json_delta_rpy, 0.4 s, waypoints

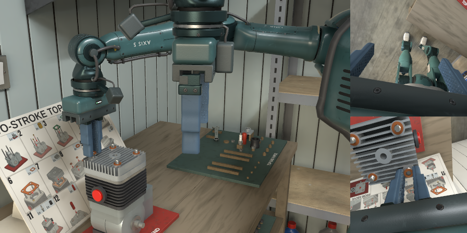R 603 -44 223, 2 0 -100, 35 94 1, 15. L 357 179 359, 0 0 -100, 0 -100 0, 110. Base. Camera 307 642 516, 16 -94 -29, -99 -17 0

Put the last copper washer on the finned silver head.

{"right": {"position": {"x": -0.1, "y": 0.1, "z": -6.4}, "grip": 0.10}, "base": {"forward": -0.1, "left": -0.1, "turn_left": 0.0}}
